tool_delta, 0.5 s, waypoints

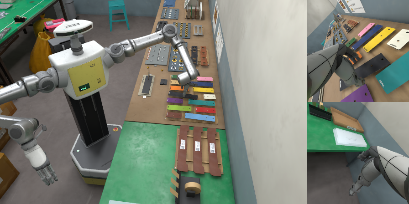R -508 949 559, 0 100 0, 62 0 -78, 104, tips 9 -10 133, 25 112 135, 7 113 135, -11 113 131. L 219 1092 1283, -1 100 0, -24 0 -97, 65, tips 12 -10 134, 26 -91 135, 7 -92 135, -11 -44 71. Base. Camera 1139, -1 68 73, 100 2 0

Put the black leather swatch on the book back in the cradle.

R500499500500500500500 L502501518500501502499t500500500i500500500m500500500r500500500 B500500500
